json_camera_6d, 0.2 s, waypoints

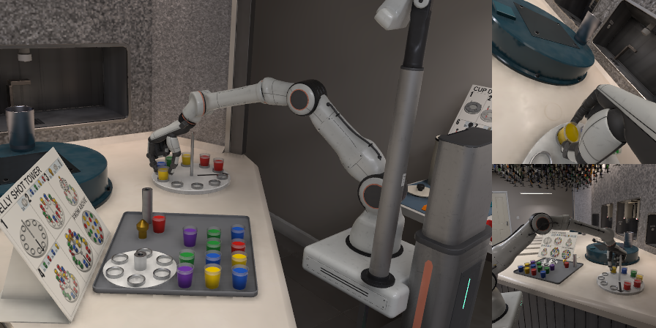R -304 16 1895, -6 94 33, -95 -16 28, 23, tips 22 35 176, 21 95 178, 10 64 89, -14 61 79, -31 59 72. Camera 719, 6 -94 -33
{"arm": {"position": [-0.304, 0.016, 1.895], "rotation": [-0.315, 0.291, -0.903, -0.947, -0.160, 0.279], "gripper": 0.023, "thumb": [0.022, 0.035, 0.176], "index": [0.021, 0.095, 0.178], "middle": [0.010, 0.064, 0.089], "ring": [-0.014, 0.061, 0.079], "little": [-0.031, 0.059, 0.072]}}

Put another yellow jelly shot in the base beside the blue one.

{"arm": {"position": [-0.302, 0.002, 1.889], "rotation": [-0.311, 0.293, -0.904, -0.948, -0.161, 0.273], "gripper": 0.030, "thumb": [0.022, 0.031, 0.176], "index": [0.021, 0.102, 0.178], "middle": [0.010, 0.063, 0.097], "ring": [-0.014, 0.060, 0.081], "little": [-0.031, 0.058, 0.074]}}
